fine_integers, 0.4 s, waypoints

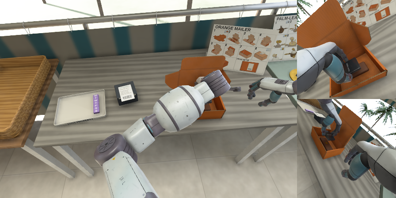R 638 -254 933, 12 7 -99, 83 53 14, 31, tips 22 32 153, 30 84 154, 6 83 154. L 705 -7 902, 1 1 -100, -100 3 -1, 50, tips 21 -21 153, 30 -91 155, 6 -92 155. Base. Camera 167 278 1590, 63 -1 -78, -7 -100 -4
63804,-25403,93313,14723,26908,1838,3102,2166,3194,15302,2977,8359,15437,618,8313,15386,70464,-681,90194,-21764,22538,7,5023,2121,-2072,15316,3003,-9113,15461,576,-9157,15455,0,0,0

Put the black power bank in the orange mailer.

63802,-25419,93334,14724,26909,1836,3132,2175,3175,15305,2974,8382,15442,621,8335,15394,70826,-755,87481,-21764,22541,9,3530,2343,-4539,14820,2910,-7564,15151,648,-8314,15237,-1,10,5
